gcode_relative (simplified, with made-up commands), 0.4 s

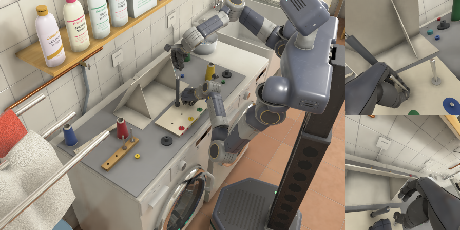R 533 -56 279, -1 0 -100, 70 -71 -1, 32, tips 15 24 125, 24 70 126, 6 71 126, -10 40 66, -21 39 60. L 472 -79 49, 5 -22 -97, -99 14 -8, 0, tips 16 -37 124, 16 -55 126, 7 -45 63, -10 -43 56, -22 -42 51. Base. Camera 68 1162 1229, 27 -66 -70, -93 -38 0

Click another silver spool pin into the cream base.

T2 G91 G1 X-0.9 Y0.3 Z-5.6
